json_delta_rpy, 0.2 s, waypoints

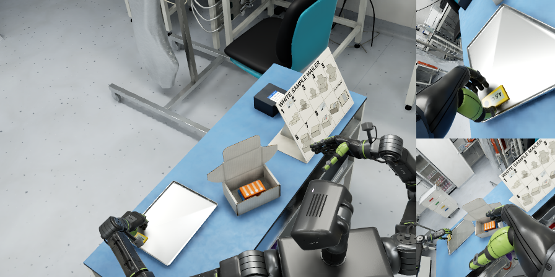R 375 -41 365, -17 89 -42, 97 8 -21, 96, tips 15 -12 123, 21 106 124, 4 106 125, -13 107 122, -28 104 102. L 392 622 25, 11 14 -98, -80 59 -1, 45, tips 15 -17 124, 21 -76 125, 4 -77 125, -13 -78 122, -27 -80 109. Base. Camera -628 259 1593, 68 3 -73, -7 -99 -11

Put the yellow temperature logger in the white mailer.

{"right": {"position": {"x": 0.0, "y": 0.1, "z": 0.0}, "rotation": {"roll": 0.1, "pitch": 0.0, "yaw": 0.0}}, "left": {"position": {"x": 2.3, "y": -1.4, "z": -1.4}, "grip": 0.46, "thumb": {"thumb_x": -0.4, "thumb_y": -0.3, "thumb_z": -0.4}, "index": {"index_x": 0.0, "index_y": -0.2, "index_z": 0.0}, "middle": {"middle_x": 0.0, "middle_y": -0.2, "middle_z": 0.0}, "ring": {"ring_x": 0.0, "ring_y": 0.2, "ring_z": 0.0}, "little": {"little_x": 0.0, "little_y": 0.1, "little_z": 0.0}}, "base": {"forward": 0.0, "left": 0.1, "turn_left": 0.0}}
